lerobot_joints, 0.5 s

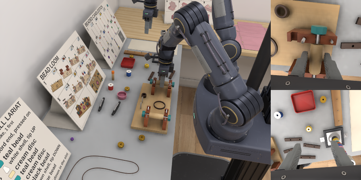R joints 6 20 -15 84 -15 70 -9, 462 -401 231, 1 0 -100, -11 -99 0, 60. L joints -43 58 10 94 -30 48 73, 341 -143 66, 0 0 -100, -1 -100 0, 33. Torso joints 512. Base. Camera 324 891 813, 11 -78 -62, -98 -18 4
{"right_j1.pos": 5.8, "right_j2.pos": 19.8, "right_j3.pos": -14.7, "right_j4.pos": 83.7, "right_j5.pos": -14.9, "right_j6.pos": 70.4, "right_j7.pos": -8.7, "right_grip.pos": 55, "left_j1.pos": -42.6, "left_j2.pos": 57.9, "left_j3.pos": 10.3, "left_j4.pos": 94.2, "left_j5.pos": -29.8, "left_j6.pos": 48.3, "left_j7.pos": 72.8, "left_grip.pos": 30, "t1.pos": 511.9, "forward.pos": 0.0, "left.pos": 0.0, "turn_left.pos": 0.0}

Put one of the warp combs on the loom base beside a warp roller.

{"right_j1.pos": 5.8, "right_j2.pos": 19.8, "right_j3.pos": -14.7, "right_j4.pos": 83.7, "right_j5.pos": -14.9, "right_j6.pos": 70.5, "right_j7.pos": -8.7, "right_grip.pos": 55, "left_j1.pos": -39.8, "left_j2.pos": 53.0, "left_j3.pos": 12.9, "left_j4.pos": 92.9, "left_j5.pos": -29.1, "left_j6.pos": 54.1, "left_j7.pos": 64.7, "left_grip.pos": 30, "t1.pos": 511.9, "forward.pos": 0.1, "left.pos": 0.1, "turn_left.pos": 0.0}
